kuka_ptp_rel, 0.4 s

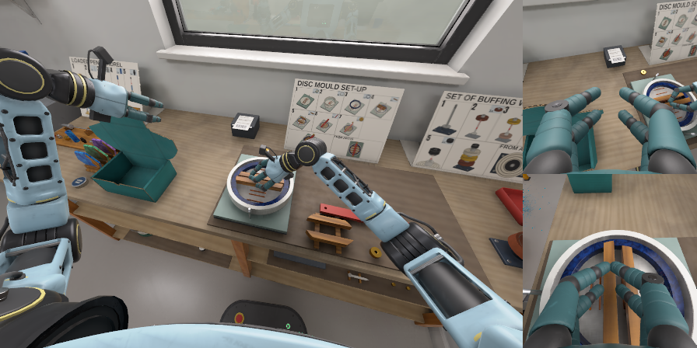R joints 47 16 -51 88 70 -69 57, 509 74 90, 9 69 -72, 99 -13 0, 0, tips 19 -6 130, 19 7 130, -19 16 131, -19 -16 131. L joints 33 46 14 116 64 -99 89, 522 351 320, 72 -27 -64, -35 -94 0, 24, tips 19 20 131, 19 -20 131, -19 -20 131, -19 20 131. Torso joints 681. Base. Camera 131 11 558, 65 8 -76, 12 -99 0

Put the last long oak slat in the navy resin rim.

R: PTP_REL {A1 -1.00, A2 0.36, A3 -0.33, A4 0.92, A5 -0.60, A6 0.58, A7 0.27}
L: GRIP(23.5)
